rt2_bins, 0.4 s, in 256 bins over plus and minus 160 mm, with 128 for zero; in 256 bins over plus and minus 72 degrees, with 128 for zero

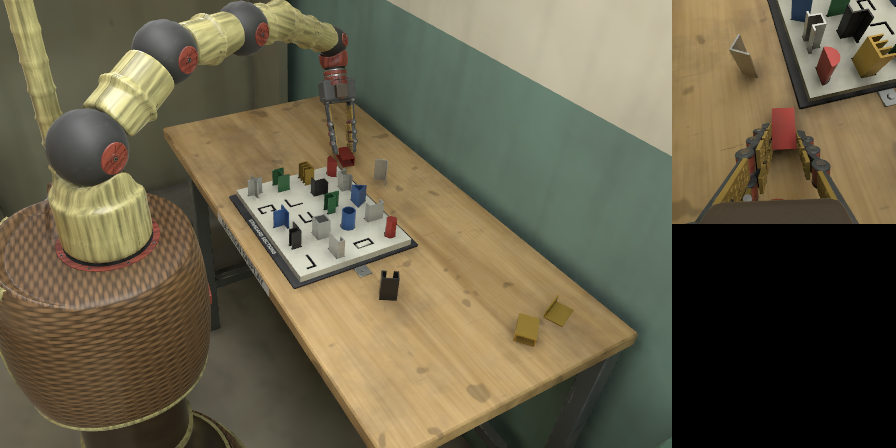R 665 378 36, -4 -49 -87, -100 7 1, 33. Base. Camera 70 -939 876, 32 72 -61, 93 -37 4

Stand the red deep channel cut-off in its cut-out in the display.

0 128 128 152 128 128 128 255 128 128 128
